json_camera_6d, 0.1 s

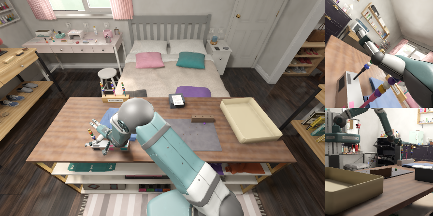R -362 164 867, -35 41 84, -68 -73 7, 92, tips 118 41 40, 27 142 98, 4 153 102. Base. Head -8 47. Camera 1680, 0 -70 -71
{"arm": {"position": [-0.362, 0.164, 0.867], "rotation": [-0.648, 0.546, -0.531, -0.677, -0.733, 0.073], "gripper": 0.092, "thumb": [0.118, 0.041, 0.040], "index": [0.027, 0.142, 0.098], "middle": [0.004, 0.153, 0.102]}, "base": [0.000, 0.000, 0.000], "head": [-0.140, 0.812]}

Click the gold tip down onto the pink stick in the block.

{"arm": {"position": [-0.363, 0.173, 0.876], "rotation": [-0.649, 0.544, -0.532, -0.672, -0.737, 0.066], "gripper": 0.092, "thumb": [0.118, 0.041, 0.040], "index": [0.027, 0.142, 0.098], "middle": [0.004, 0.153, 0.102]}, "base": [0.000, 0.000, 0.000], "head": [-0.140, 0.812]}
